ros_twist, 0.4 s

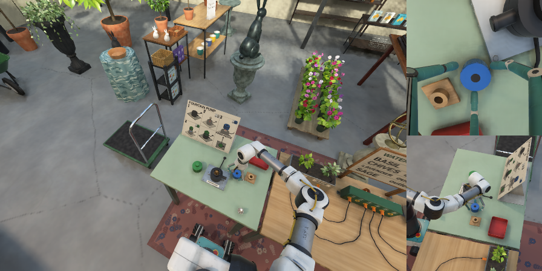R 546 10 30, 1 0 -100, 79 61 0, 68, tips 0 -40 199, 35 21 199, -35 21 199. Base. Camera 28 26 1107, 54 25 -80, 43 -90 0

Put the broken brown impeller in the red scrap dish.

twist: {linear: {x: -0.017, y: 0.029, z: 0.186}, angular: {x: 0.00, y: 0.00, z: 0.00}}
gripper: {position: 0.068}
thumb: {thumb_x: 0.000, thumb_y: 0.000, thumb_z: 0.000}
index: {index_x: 0.000, index_y: 0.000, index_z: 0.000}
middle: {middle_x: 0.000, middle_y: 0.000, middle_z: 0.000}
cmd_vel: {linear: {x: 0.000, y: 0.000}, angular: {z: 0.000}}
